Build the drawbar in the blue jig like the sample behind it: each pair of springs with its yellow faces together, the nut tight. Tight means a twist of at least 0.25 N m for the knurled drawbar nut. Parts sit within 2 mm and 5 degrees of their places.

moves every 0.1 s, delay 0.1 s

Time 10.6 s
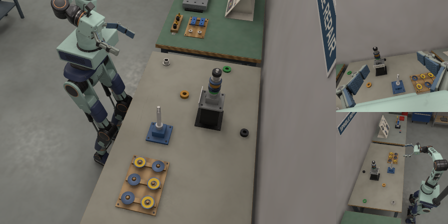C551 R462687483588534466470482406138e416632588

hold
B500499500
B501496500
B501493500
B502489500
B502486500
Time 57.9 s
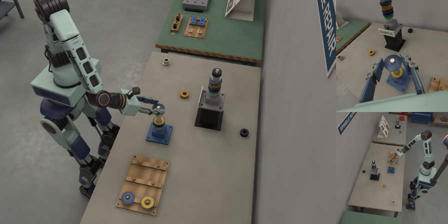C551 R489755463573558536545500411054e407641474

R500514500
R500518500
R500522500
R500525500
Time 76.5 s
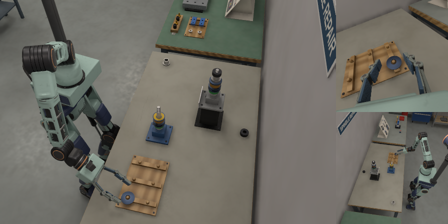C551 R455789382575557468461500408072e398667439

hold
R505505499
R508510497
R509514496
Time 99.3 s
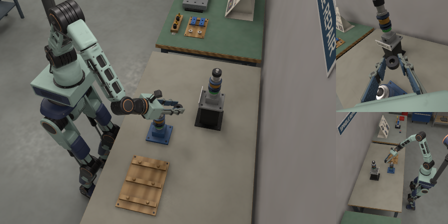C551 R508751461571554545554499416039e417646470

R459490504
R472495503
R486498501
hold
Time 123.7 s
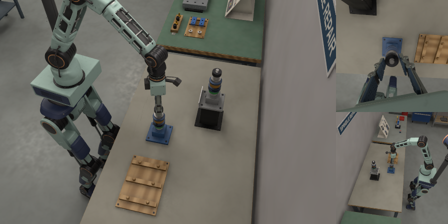C551 R491756463500600500515500401049e425640501

R499500500500446500500
R499500500500447500500
R500500500499446500500
R500500499499445500500
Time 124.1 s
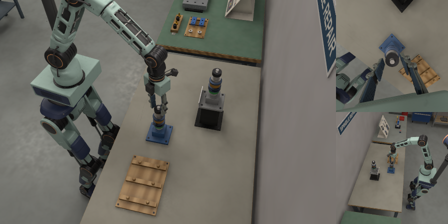C551 R491756463500600500579500439051e423640497

R500500500500445500500
R500500500500446501500
R500500500500445501500
R500500500500446500500
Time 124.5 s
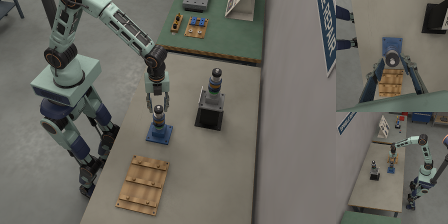C551 R491756463500600500598500519051e422640494

R500500499500445500500
R500500500500445500500
R500500500499445500500
R500500500499446500500
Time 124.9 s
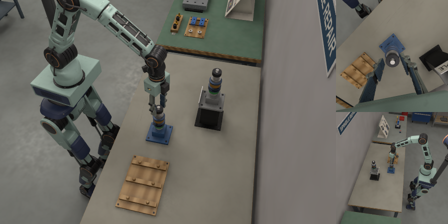C551 R491756463500600500552500585051e420640490

R500500500500446501500
R500501499500446501500e496502487
R500501499500445501500
R499500500500446500500
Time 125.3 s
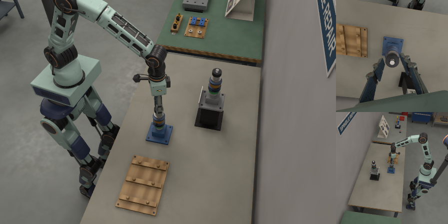C551 R491756463500600500472500596051e419640486

R500500501500446500500
R500500500499446500500
R500500499500445501500
R500500500500445501500
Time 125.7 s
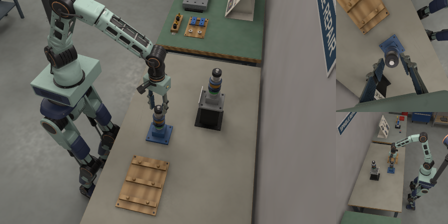C551 R491756463500600500410500544051e417641482

R500500500500445500500
R500500500500445500500
R500500500500447500500
R500501499500447501500e494506483
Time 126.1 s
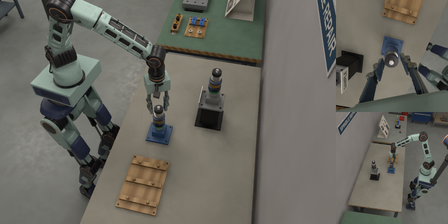C551 R491756463500600500407500462051e415643477

R499501500500447501500
R500500500500451500460
R500500500500481500460
R500500500500514500460
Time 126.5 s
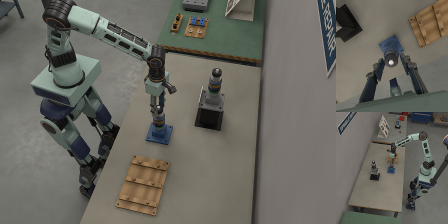C551 R491756463500600500462500408051e413645470

R500500500500537499460
R500500498500550499490
R500500498500556500490
R500500497500556500490
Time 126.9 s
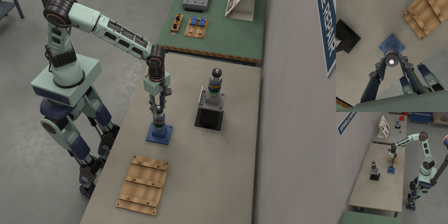C551 R491756464500600500426500433039e414644474

R499499497500556500500
R499499497499556500500
R499499497499557499500
R498499497499556499500
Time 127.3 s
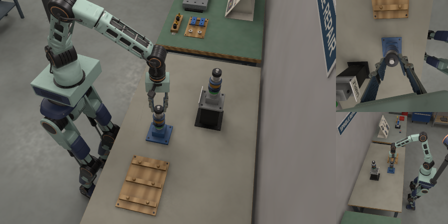C551 R491756464500600501401500510039e417642479

R498499497500556500500
R498499497500557500500
R497499498500556500500
R497499498500556500500
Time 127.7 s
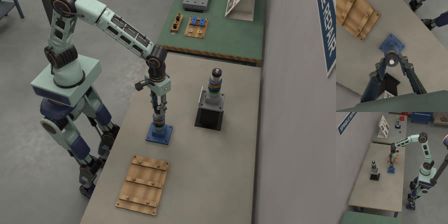C551 R492756464500600501440500580039e418641484

R497499498500556501500
R497499499500557501500
R497499499500556501500
R497499500500555500500
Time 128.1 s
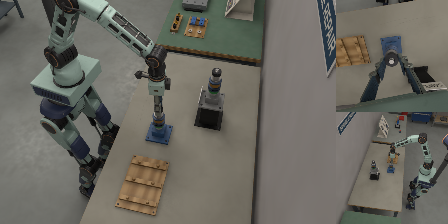C551 R492757463500600500520500598039e420640489

R497499500501556500500
R497498500501556500500
R498498501501557500500
R498498501501556500500
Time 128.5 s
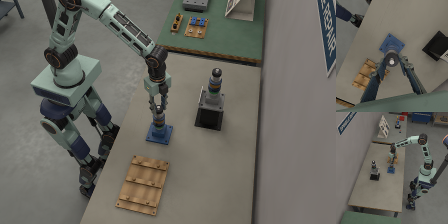C551 R491757463500600500586500551039e422640493

R498498501501555499500
R499498501501556499500
R499498501500557499500
R499498501500555499500
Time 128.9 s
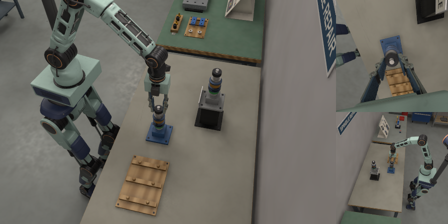C551 R491757463500600500596500470039e423640496

R500498501500556499500
R500498501500555499500
R500498501500552500500
R501498501500543500500
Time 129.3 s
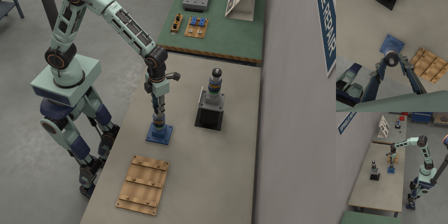C551 R491757463500600500542500409039e425640500

R501498500500526500500
hold
R501498500500501499500
hold
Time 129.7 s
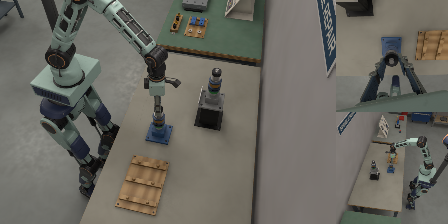C551 R491757463499600500502500400039e426641503

hold
R501499500500492500512
R501499500500482500500
R500500500500466500500
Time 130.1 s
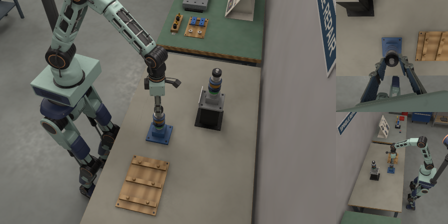C551 R491757463500600500506500400041e426641502

R499500499500452500500e494498488
R499500499500446500500
R499500500500446500500
R500501501500445500500
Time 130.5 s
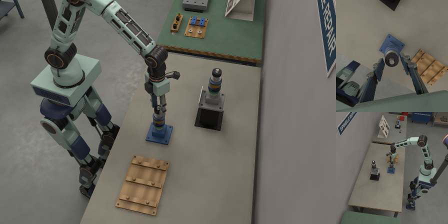C551 R491756463500600500565500424051e424640498

R500500500500446500500
R500500499500445500500
R500500499499445500500
R500500500499446500500
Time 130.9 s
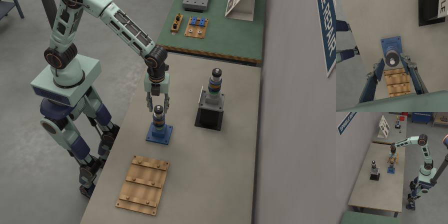C551 R491756463500600500600500498051e423640495

R500500500500446501500
R500500500500446501500
R500500500500445500500
R500500500500446500500
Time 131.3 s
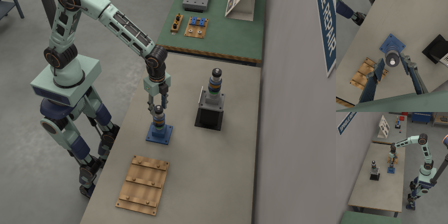C551 R491756463500600500569500572051e421640491

R500500500500447500500
R500501500500445501500
R499501500499447501500
R500500500500457500500
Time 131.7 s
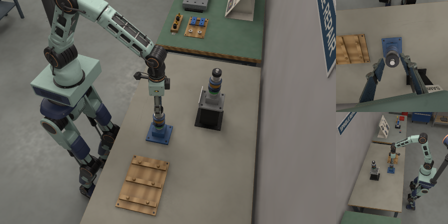C551 R491757463500600500493500600051e420640487

R500499500500471500460e496501491
R500500499500494500460
R500500499500518500460
R500500501500537500460
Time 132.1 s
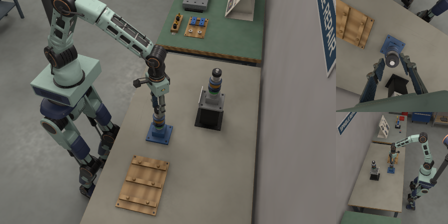C551 R491757463500600500453500588044e418641484

R501500500500549499490
R502499500500553499490
R502499499500553499490
R502499499500553499500
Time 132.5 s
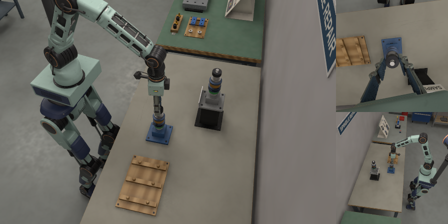C551 R490757464500600500517500599039e420640488

R501499498500553499500
R501499498500554499500
R501499497500553499500
R500499497500554499500
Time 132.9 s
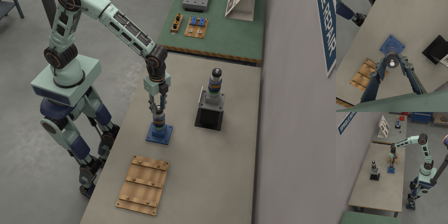C551 R491757464499600500583501556039e422640492

R500499497500554499500
R499499497500555499500
R499499497499555499500
R498499497499555500500
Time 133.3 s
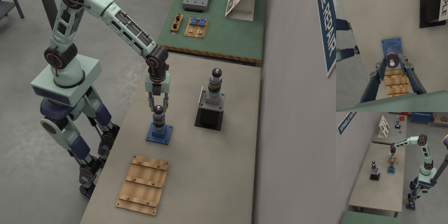C551 R491757464500600501598501480039e423640495

R498499499500555499500
R499499499500555500500
R499499500500556500500
R500500500500554500500
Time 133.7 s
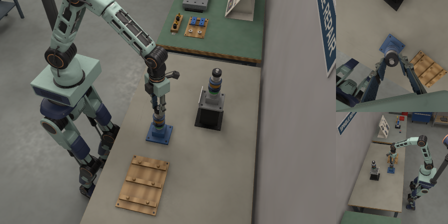C551 R491757463500600500553500415039e425640499

R500500500499552500500
R500500500500543500500
R500500500499533500500
R500499500499517500500
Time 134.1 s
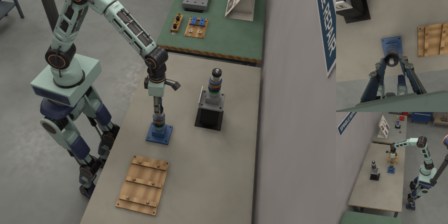C551 R491757463500600501482501402039e427641503

R500500500499507500500
hold
hold
hold
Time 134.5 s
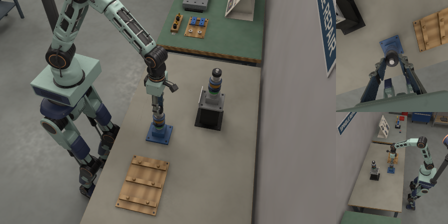C551 R491757463500600500467500405039e427641504

hold
hold
R500501499
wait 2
R500501499500493500512
R500501499500482500500
R500501500500466500500
R500500500500453500500
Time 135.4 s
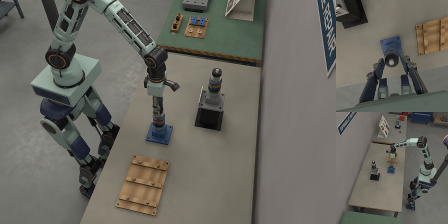C551 R491757463500600500486500401051e427641503

R500500500500447500500
R500500500499445500500
R500500500499447500500
R500500500500454500460
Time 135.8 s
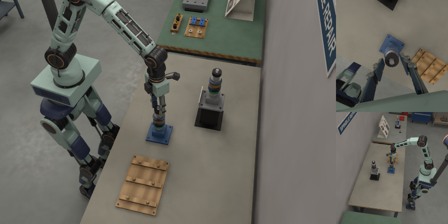C551 R491757463500600500562500422051e425640500

R501500500500483500460
R501500500500514500460
R500500501501537500460
R500500501501549500490e502501504
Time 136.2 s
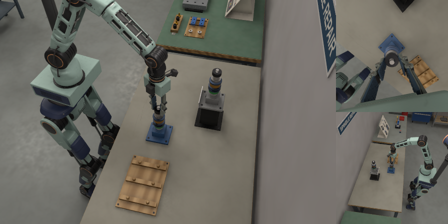C551 R491757463500600500570500429040e425640499

R500500501501555500490
R499500500500555500490
R500500500501550501500
R501500500501542501500
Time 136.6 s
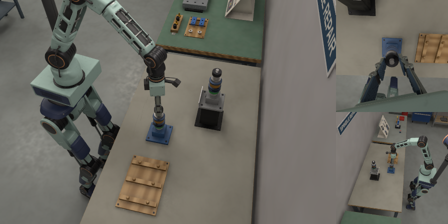C551 R491757463500600500498500400039e425640502

R501500500500525499500
R500500500500510500500
hold
hold
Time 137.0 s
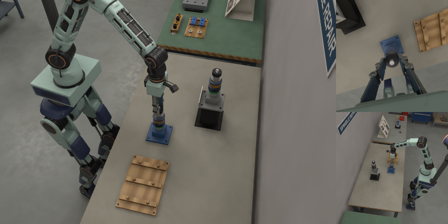C551 R491757463500600500468500405039e427641503

R499499500500501500533
R499496500
R499485500
R499474500
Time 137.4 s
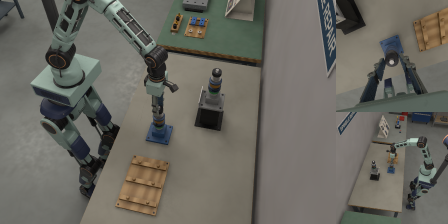C551 R491756463500600500467500405051e427641503

R495463502
R491456504
R489464505
R491475504
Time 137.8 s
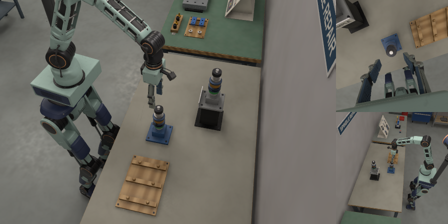C551 R488739464501600500467500406072e418637505

R495488502
hold
hold
hold
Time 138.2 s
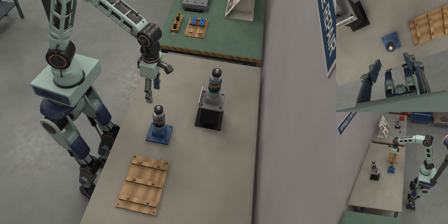C551 R486734465500600500467500406072e413635506

hold
hold
hold
hold
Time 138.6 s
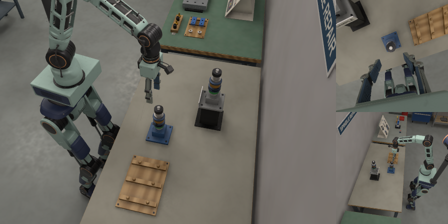C551 R486734465500600500467500406072e414635506

hold
hold
hold
